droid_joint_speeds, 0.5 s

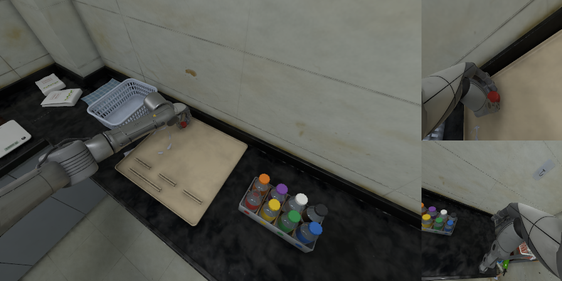R joints 81 56 -44 100 -113 96 -126, 631 -150 1206, 0 0 -100, 100 0 0, 104, tips 9 -10 133, 25 112 135, 7 113 135, -11 113 131. L joints 31 50 -20 51 45 -45 17, 693 674 776, 0 0 -100, -93 -37 0, 26, tips 15 -27 134, 26 -67 135, 7 -71 135, -11 -43 68. Torso joints 746. Base. Camera 451 71 1470, 33 50 -80, 81 -58 -3

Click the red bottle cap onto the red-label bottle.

[0.00, 0.00, 0.00, 0.00, 0.00, 0.00, 0.00, 0.00, 0.000, 0.000, 0.000, 0.000, 0.000, 0.000, 0.000, 0.000, 0.000, 0.000, 0.000, 0.000, -0.15, 0.09, 0.07, 0.55, -0.12, -0.28, 0.25, 0.90, 0.000, -0.010, -0.005, 0.000, 0.008, -0.002, 0.000, 0.007, -0.004, 0.000, -0.002, -0.012, 0.000, 0.000, 0.000, 0.000]
